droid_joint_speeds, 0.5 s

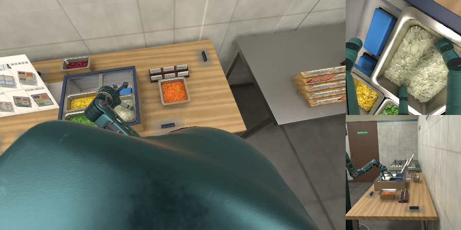R joints -79 15 105 -36 -73 -144, 258 447 125, 25 19 -95, -74 -60 -31, 136, tips 0 -84 153, 62 36 157, -62 36 156. Torso joints 710. Base. Camera 82 30 782, 35 20 -91, 49 -87 0

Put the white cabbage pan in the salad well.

[-0.01, 0.00, -0.04, -0.02, 0.03, 0.02, 0.00, 0.000, 0.000, 0.000, 0.000, 0.000, 0.000, 0.000, 0.000, 0.000, 0.000, 0.000, 0.000, 0.000]
